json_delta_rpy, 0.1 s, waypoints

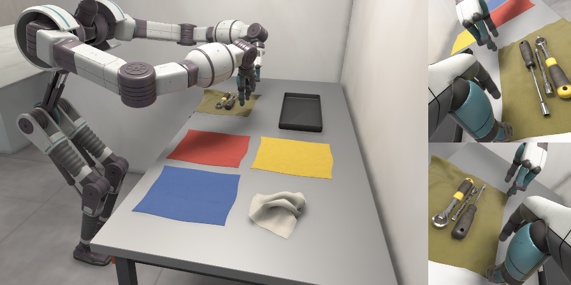R 791 84 933, 0 -1 -100, 16 99 -1, 34, tips 21 20 153, 22 93 155, 8 54 93. L 793 317 932, 1 0 -100, -22 98 0, 33, tips 21 -20 153, 22 -92 155, 9 -54 93. Base. Camera 1013 -1356 1435, -22 87 -44, 97 24 0

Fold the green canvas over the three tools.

{"right": {"position": {"x": 0.3, "y": 3.5, "z": -3.0}, "rotation": {"roll": 0.0, "pitch": 0.1, "yaw": 1.6}, "grip": 0.25, "thumb": {"thumb_x": 0.1, "thumb_y": 2.8, "thumb_z": 0.0}, "index": {"index_x": 0.7, "index_y": -3.9, "index_z": 0.0}, "middle": {"middle_x": 1.0, "middle_y": 0.0, "middle_z": 0.0}}, "left": {"position": {"x": 3.7, "y": 2.0, "z": -1.0}, "rotation": {"roll": 0.5, "pitch": 0.1, "yaw": -3.4}, "grip": 0.25, "thumb": {"thumb_x": 0.1, "thumb_y": -2.3, "thumb_z": 0.0}, "index": {"index_x": -0.1, "index_y": 2.1, "index_z": 0.0}, "middle": {"middle_x": -0.5, "middle_y": 0.1, "middle_z": 0.2}}, "base": {"forward": 0.1, "left": -0.2, "turn_left": 0.0}}
